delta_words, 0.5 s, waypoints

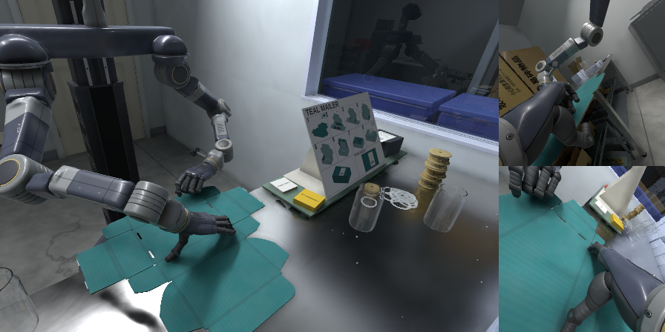R -104 529 511, 2 100 1, 74 -2 68, 96, tips 18 -38 105, 24 130 107, 3 132 107, -13 131 105, -30 124 85. L -186 525 708, -29 77 -56, 35 63 69, 30, tips 17 -16 107, 16 -78 107, 6 -44 74, -10 -40 66, -21 -39 60. Base. Camera 1275, 2 49 87, 100 -5 0

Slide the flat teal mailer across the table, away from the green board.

R left 3 down 9 away 2 tipaway 1t499503502i498500500m503497502r500501500l500501498 L right 16 up 88 near 18 tipaway 8 tipright 4 close 1t497500500i500500500m500500500r500500500l500500500 B499500500
